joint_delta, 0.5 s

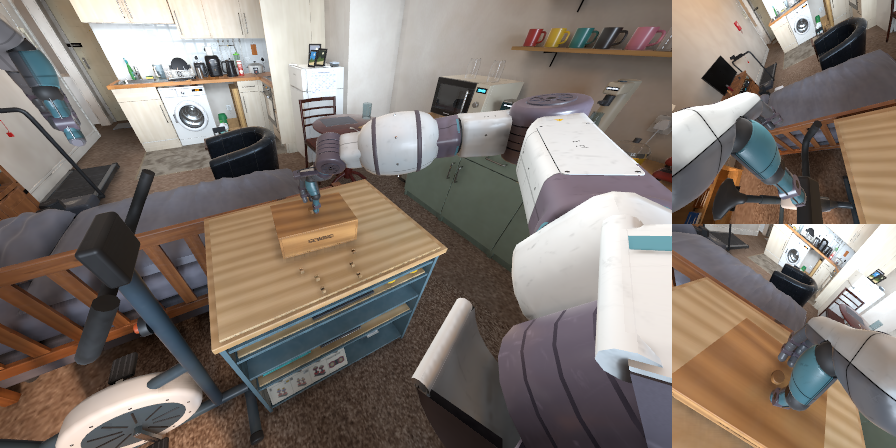R joints 131 77 -119 111 54 -57 67, 700 -489 160, 2 0 -100, 94 -34 2, 52, tips 22 19 153, 34 91 155, 9 92 155. L joints 108 10 -46 83 40 -109 46, 832 -41 491, 0 0 -100, -100 0 0, 119, tips 22 14 152, 30 -130 154, 6 -130 154. Torso joints 469. Camera 181 -62 619, 52 -56 -64, -73 -68 0

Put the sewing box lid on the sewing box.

R542616565604547402422536t500483500i500521500m500521500
